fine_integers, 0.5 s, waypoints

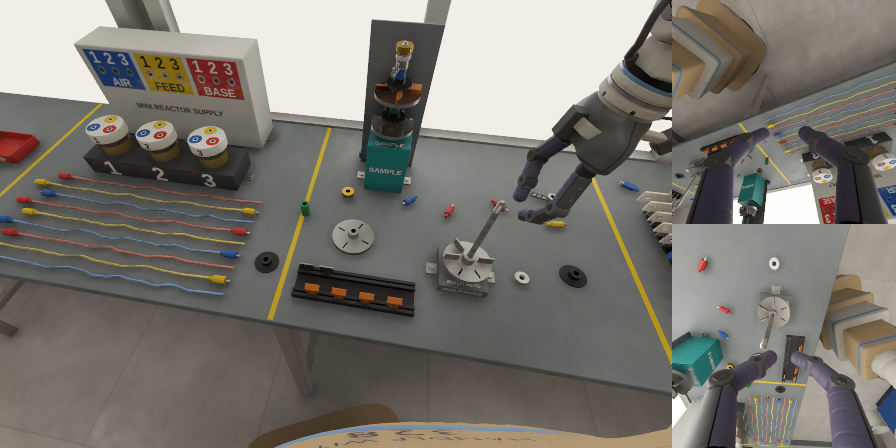R 308 -330 247, 8 17 -98, -93 37 -1, 15, tips 0 -16 146, 0 16 147. L 336 308 269, 18 -18 -97, 71 70 0, 33, tips 0 25 146, 0 -25 147. Base. Head -14 52. Camera 91 -18 566, 60 -15 -79, -24 -97 0
30778,-33015,24662,-16762,24611,1441,1528,0,-1611,14581,0,1577,14681,33643,30845,26943,11147,26739,-1455,3337,0,2516,14612,0,-2482,14676,0,0,0,-2451,9063

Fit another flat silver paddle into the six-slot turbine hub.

33875,-20553,21908,-16567,24819,1604,1544,0,-1603,14552,0,1622,14690,33700,30920,26918,11148,26732,-1454,3393,0,2539,14618,0,-2521,14704,-4,-2,-1,-2456,9033
